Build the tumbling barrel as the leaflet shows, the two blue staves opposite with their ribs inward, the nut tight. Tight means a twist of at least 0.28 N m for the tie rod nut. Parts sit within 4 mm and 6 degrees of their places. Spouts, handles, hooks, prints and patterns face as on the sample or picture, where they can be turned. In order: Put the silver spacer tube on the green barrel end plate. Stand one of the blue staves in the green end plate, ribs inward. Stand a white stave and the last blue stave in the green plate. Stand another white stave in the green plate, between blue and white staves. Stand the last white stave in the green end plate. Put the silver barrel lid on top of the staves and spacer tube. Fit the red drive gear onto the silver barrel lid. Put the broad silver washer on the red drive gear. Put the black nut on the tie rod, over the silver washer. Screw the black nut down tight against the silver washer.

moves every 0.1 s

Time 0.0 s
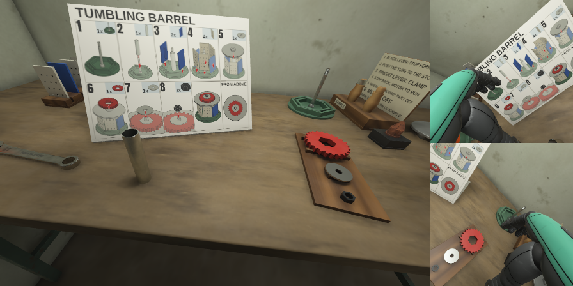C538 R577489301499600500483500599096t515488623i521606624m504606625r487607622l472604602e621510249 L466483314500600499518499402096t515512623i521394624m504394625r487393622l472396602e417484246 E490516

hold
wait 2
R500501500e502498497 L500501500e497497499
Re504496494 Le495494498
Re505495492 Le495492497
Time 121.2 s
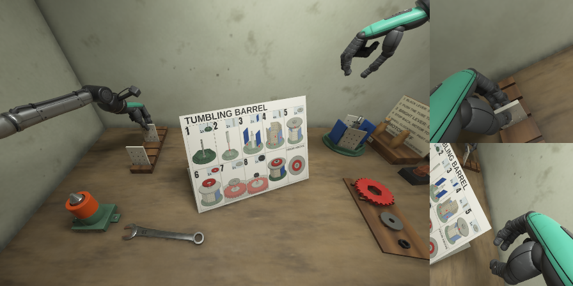C541 R594535364498600501418498557021t514529624i523565625m507565625r490540566l479539559e608516275 L427598386526597499503498400002t515463625i524446625m506446626r490460564l478461558e397541280 E500536

L500497499t501485495i499507498m499509496r500500497l501499498
L500485499i499507497r500500497l501499498
L500469500l500500498
L500456500m500508496r500500497l500500498e499481500
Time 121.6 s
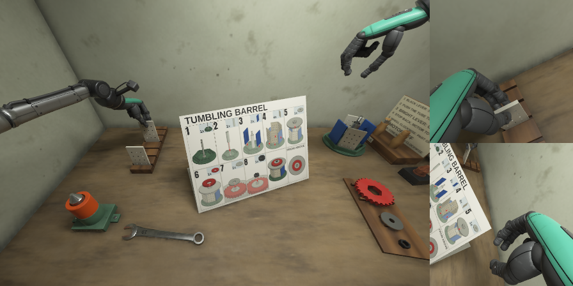C541 R594535364498600501418498557021t514529624i523565625m507565625r490540566l479539559e608516275 L427594386526597499503498400001t515463625i524447625m505447626r490460561l479460555e397539279 E500536

L500449500499500500500
L500445499r500499497l500499498
L501446496
L501452485500502501500
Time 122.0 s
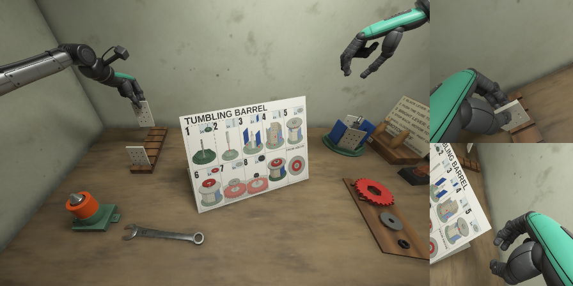C541 R594535364498600501418498557021t514529624i523565625m507565625r490540566l479539559e608516275 L427572386526596499503498400001t515463625i524447625m506447626r490459558l478459553e397530279 E500536

L500459471500504501500r500499498l500499498
L500470458500505500500e474490471
L500480450500507499500e470494464
L500485446500507499500
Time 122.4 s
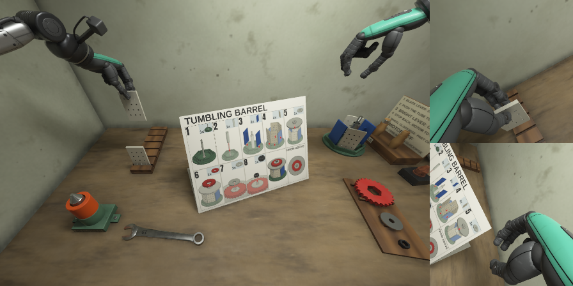C541 R594535364498600501418498557021t514529624i523565625m507565625r490540566l479539559e608516275 L428555369526597498495499400001t515463625i524447625m506447626r490458556l478458551e387526268 E500536

L501486446500507500500
L501485447500508500500
L501485448499508500500
L501486448499507500500
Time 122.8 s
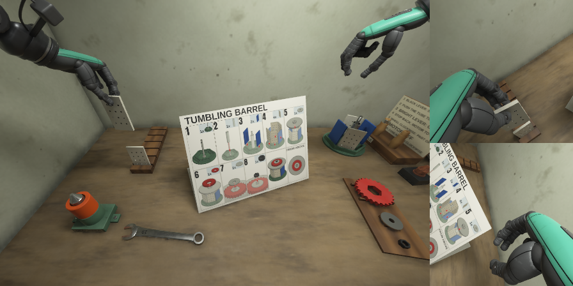C541 R594535364498600501418498557021t514529624i523565625m507565625r490540566l479539559e608516275 L429549346525597496485500401001t515463625i524447625m506447626r490458556l478458551e378528251 E500536

L501487451499507499500
L501489460499506499500
L501492471499504500500
L501496484499503500500
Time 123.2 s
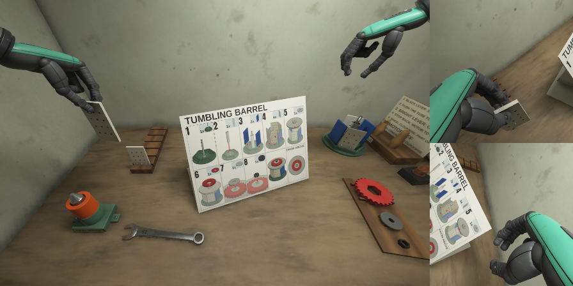C541 R594535364498600501418498557021t514529624i523565625m507565625r490540566l479539559e608516276 L430544329525597494477500403001t515463625i524447625m506447626r490458556l478458551e374530240 E500536

hold
L500500500
hold
hold
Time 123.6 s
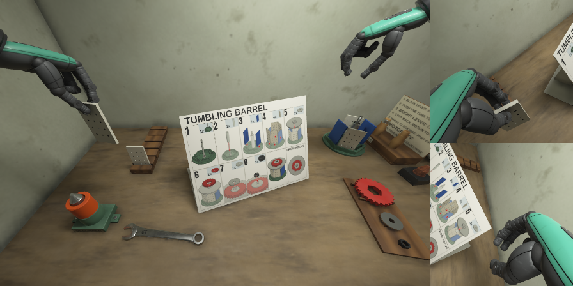C541 R594535364498600501418498557021t514529624i523565625m507565625r490540566l479539559e608516275 L430543327525597493476499403001t515463625i524447625m506447626r490458556l478458551e374530239 E500536

hold
B500499503
Lt502484495i498506498r500499500 B498498514
B496498528
B493497542
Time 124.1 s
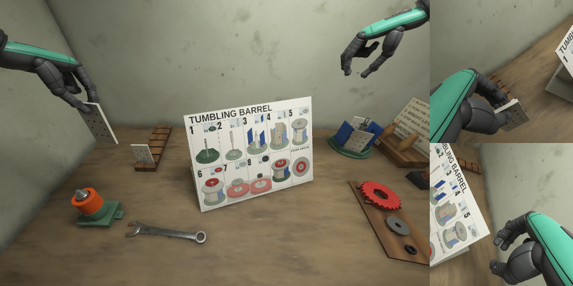C541 R594535364497600501418498557021t514529624i523565625m507565625r490540566l479539559e608516275 L430543327525597493476499403001t515463625i523446625m506447626r490458556l478458550e374530239 E500536

B492495554
B490494564
B490493569
B490493572
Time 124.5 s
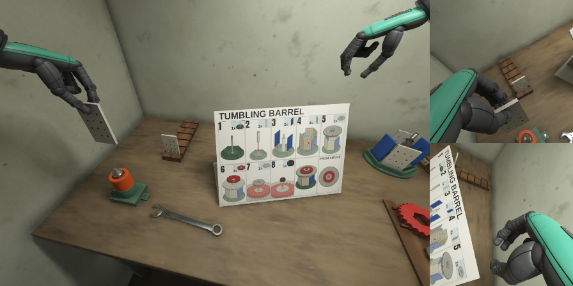C541 R594535364498600501418498557021t514529624i523565625m507565625r490540566l479539559e608516275 L430543327525597493476499403001t515462625i523446626m506447626r490457556l478458550e374530239 E500536

B490493571
B490494567
B491495560
B493496550
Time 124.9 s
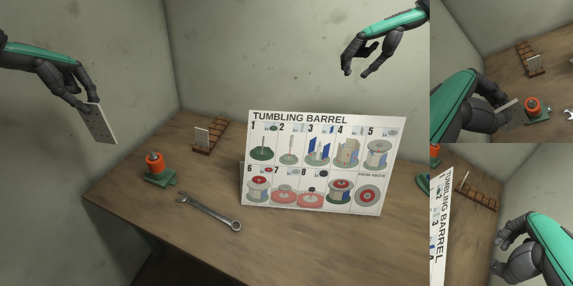C541 R594535364498600501418498557021t514529624i523565625m507565625r490540566l479539559e608516276 L430543327525597493476499403001t515462625i523446626m506447626r490457556l478458550e374530239 E500536

B494496537
B496498523
B499499510
hold
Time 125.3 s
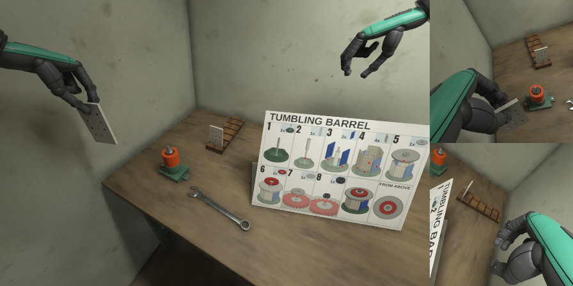C541 R594535364498600501418498557021t514529624i523565625m507565625r490540566l479539559e608516276 L430543327525597493476499403001t515462625i523446626m506447626r490457556l478458550e374530239 E500536

hold
hold
hold
R498499499500501500500
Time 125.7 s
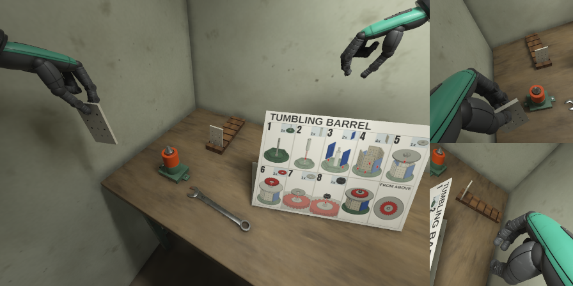C541 R594535364498600501418498557021t514529624i523565625m507565625r490540566l479539559e608516275 L430543327525597493476499403001t515462625i523446626m506447626r490457556l478458550e374530239 E500536

R489499502500505500500 Lt500485494i499508497
R478500505500510500500
R468500507500514500500
R462499508500517500500
